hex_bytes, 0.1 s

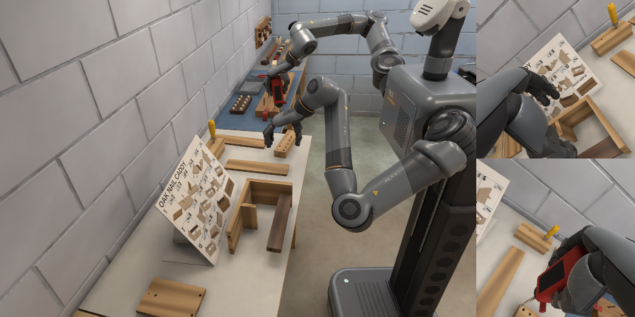R 116 520 1213, 1 100 1, -93 0 38, 33, tips 2 23 121, 26 69 124, 6 76 126, -15 75 121. L 106 560 901, -2 100 2, 96 3 -28, 72, tips 17 -3 124, 28 -91 125, 6 -91 125, -17 -92 121. Base. Camera 892, -5 57 82, 100 8 0

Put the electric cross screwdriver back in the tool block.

7FA7FC7FF800800800CF48008008008008008008008008008008008008008008008008008003F18008008008008008008008008008008008007D580177C
